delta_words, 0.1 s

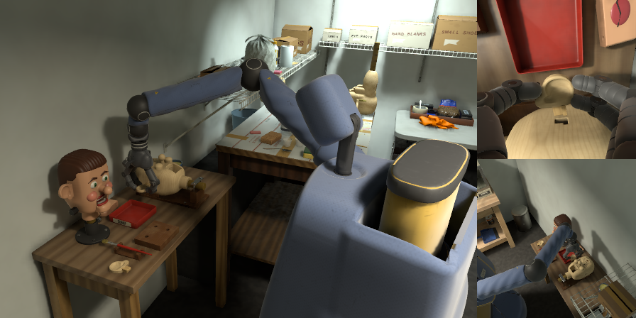R -355 738 1337, 0 100 0, -83 -1 55, 40, tips 0 -32 158, 15 30 160, -15 31 160. Base. Camera 813, 1 41 91, 100 -3 0

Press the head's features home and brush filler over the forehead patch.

R right 2 away 5 cw 1 close 15t500503499i500499500m500498499 B500500500
